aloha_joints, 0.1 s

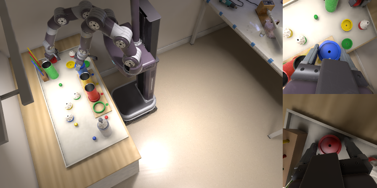R joints 13 54 29 66 -36 22 78, 549 -352 826, 17 -26 -95, -85 -53 0, 94. L joints -39 16 22 120 0 -3 0, 372 -59 985, 33 -26 -91, -62 -79 0, 72. Torso joints 749. Base. Camera 362 883 2101, -22 -42 -88, -89 46 0
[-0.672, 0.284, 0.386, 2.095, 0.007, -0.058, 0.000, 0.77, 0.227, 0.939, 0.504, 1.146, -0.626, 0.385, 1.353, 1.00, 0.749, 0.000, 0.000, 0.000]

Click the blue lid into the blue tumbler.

[-0.673, 0.300, 0.397, 2.089, 0.004, -0.076, 0.003, 0.91, 0.228, 0.943, 0.501, 1.144, -0.620, 0.387, 1.346, 0.57, 0.749, 0.000, 0.000, 0.000]
